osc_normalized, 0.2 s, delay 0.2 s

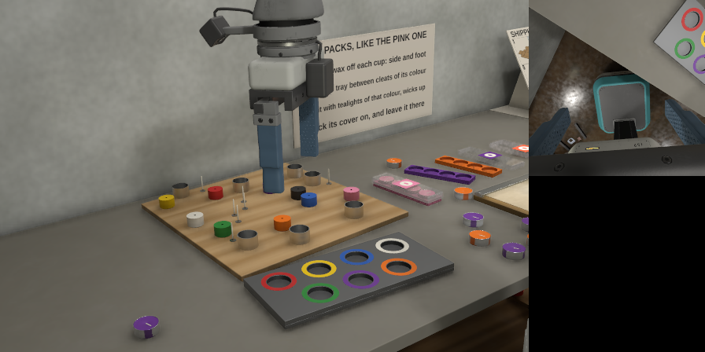R 428 7 312, 0 0 -100, -1 -100 0, 110. Base. Camera 218 601 529, 36 -87 -35, -93 -36 -6

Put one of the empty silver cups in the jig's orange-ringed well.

[0.000, 0.003, -0.001, 0.000, 0.000, 0.000, -1.00, 0.162, 0.013, -0.199]
